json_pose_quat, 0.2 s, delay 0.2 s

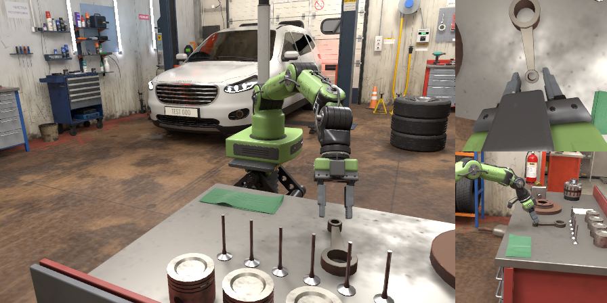R 395 -542 43, 15 -47 -87, -95 -30 0, 48. Camera 518 -1287 410, -45 85 -29, 89 46 -3
{"arm": {"position": [0.395, -0.542, 0.043], "rotation": [0.151, 0.779, -0.574, 0.204], "gripper": 0.048}}

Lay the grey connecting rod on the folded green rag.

{"arm": {"position": [0.395, -0.540, 0.021], "rotation": [0.149, 0.779, -0.574, 0.203]}}
